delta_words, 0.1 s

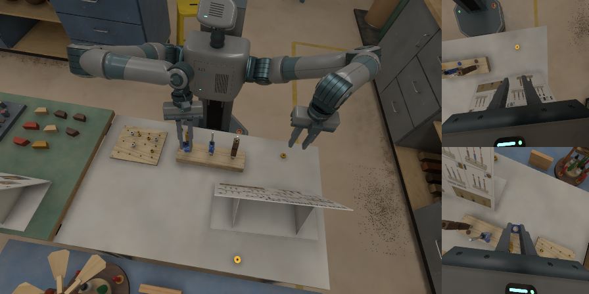R -78 742 456, 4 92 -39, -99 0 -11, 21. L 315 671 432, 0 100 0, 99 0 -14, 36. Base. Camera 1756, 6 85 52, 100 -7 0

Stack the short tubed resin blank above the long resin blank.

R right 39 up 43 away 44 tipaway 1 cw 6 close 21 B500500500
